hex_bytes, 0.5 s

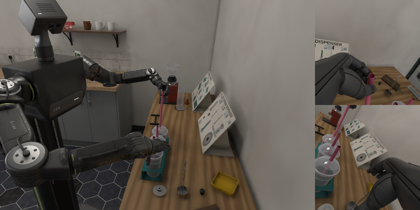R 8 543 649, 11 96 26, 65 -27 71, 81, tips 13 -12 103, 18 87 105, 3 91 105, -11 91 102, -23 88 86. L 41 450 1073, -14 48 -86, -98 4 18, 7, tips 13 -29 104, 20 -48 105, 5 -50 105, -9 -34 52, -18 -33 48. Base. Camera 808, 1 43 90, 100 -2 0

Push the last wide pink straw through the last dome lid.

80080080080080080000080080080080080080080080080080080080080080080082B8029E27ED5DB814FFF800800800800800800800800800800800800800800800800800800
